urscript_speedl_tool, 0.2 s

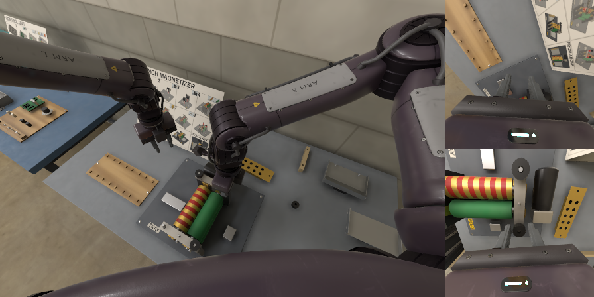R 14 533 238, 0 100 0, 37 0 93, 36. L -204 508 377, 0 100 0, 85 0 53, 36. Base. Camera 1510, 0 81 59, 100 0 0

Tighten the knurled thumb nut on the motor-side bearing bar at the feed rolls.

speedl(in_tool([-0.001, 0.001, 0.004, 0.01, 0.00, -2.02]), a=5) # right
rq_move(171) # right
speedl(in_tool([0.000, 0.000, 0.000, 0.00, 0.00, 0.00]), a=5) # left
rq_move(171) # left
set_base([0.000, 0.000, 0.00])
